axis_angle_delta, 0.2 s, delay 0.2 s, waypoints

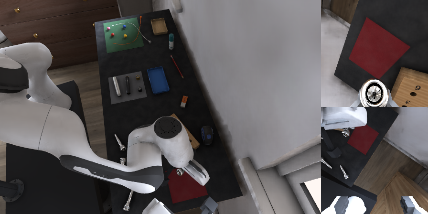R 428 -369 1053, 12 12 -99, 43 -90 -6, 80. L 529 -197 884, 16 -22 -96, -38 88 -27, 14. Camera 411 -332 1630, 14 47 -87, 94 -35 -4

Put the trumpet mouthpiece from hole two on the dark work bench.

right position: 0.0 0.0 0.0
left position: -1.1 -2.8 -3.0; rotation: 0.54 -0.56 -0.63 18.2; gripper: 0.0
